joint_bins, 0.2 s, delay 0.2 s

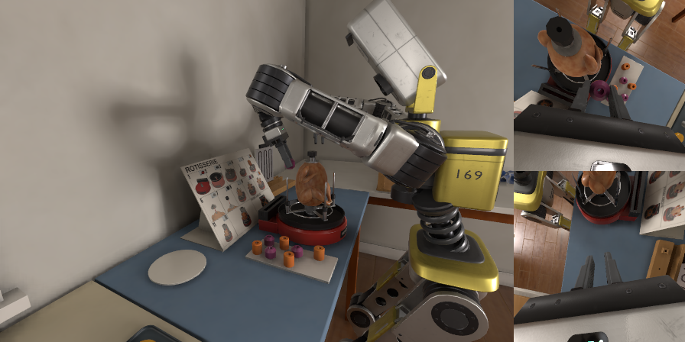R joints 131 67 -119 87 -45 101 92, 393 -326 289, -18 46 -87, 93 37 0, 20. L joints 120 22 -109 88 -39 91 75, 375 52 267, -39 -11 -91, -27 96 0, 33. Torso joints 381. Base. Camera 63 768 435, 51 -83 -24, -86 -51 -3

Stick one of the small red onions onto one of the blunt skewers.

128 128 128 128 128 128 128 46 126 127 127 126 127 126 129 53 128 128 128 128
